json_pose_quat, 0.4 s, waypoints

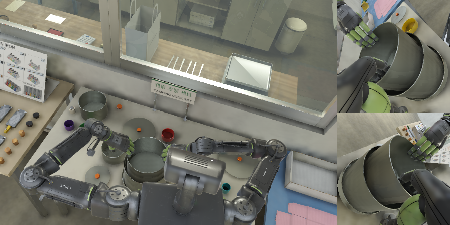R 329 16 227, 21 2 -98, 1 100 2, 59, tips 15 9 124, 21 84 125, 4 83 125, -13 84 122, -29 87 110. L 352 263 228, 19 -2 -98, 17 99 2, 60, tips 15 -9 125, 21 -84 126, 4 -84 125, -12 -84 122, -29 -86 110. Base. Camera -341 120 1441, 62 -4 -78, 5 -99 9
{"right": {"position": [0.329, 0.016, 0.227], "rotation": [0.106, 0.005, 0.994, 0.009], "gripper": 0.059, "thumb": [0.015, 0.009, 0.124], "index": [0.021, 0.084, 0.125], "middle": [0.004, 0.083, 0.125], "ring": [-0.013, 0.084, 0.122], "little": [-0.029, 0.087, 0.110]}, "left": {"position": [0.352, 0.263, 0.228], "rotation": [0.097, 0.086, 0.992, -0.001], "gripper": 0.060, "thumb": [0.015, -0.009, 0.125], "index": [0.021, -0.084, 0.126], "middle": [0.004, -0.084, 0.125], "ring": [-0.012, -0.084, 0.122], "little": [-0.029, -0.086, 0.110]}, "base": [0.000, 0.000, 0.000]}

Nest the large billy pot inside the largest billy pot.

{"right": {"position": [0.329, 0.008, 0.150], "rotation": [0.094, 0.017, 0.995, -0.005], "gripper": 0.044, "index": [0.022, 0.075, 0.125], "middle": [0.004, 0.081, 0.125], "ring": [-0.012, 0.082, 0.122], "little": [-0.029, 0.070, 0.111]}, "left": {"position": [0.355, 0.271, 0.152], "rotation": [0.094, 0.069, 0.993, -0.011], "gripper": 0.046, "index": [0.021, -0.077, 0.125], "middle": [0.004, -0.083, 0.125], "ring": [-0.012, -0.079, 0.121], "little": [-0.030, -0.072, 0.111]}, "base": [0.000, -0.001, 0.000]}
